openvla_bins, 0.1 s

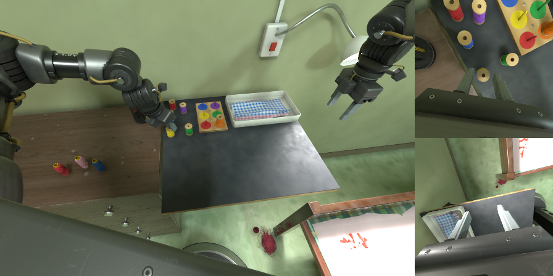R 437 -96 588, 0 62 79, 14 78 -61, 60. L -151 -48 683, 18 36 92, 85 42 -33, 42. Base. Camera 563, 0 -62 -78

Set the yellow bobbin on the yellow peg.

128 128 128 128 128 128 140 128 131 132 128 128 128 6 128 128 128
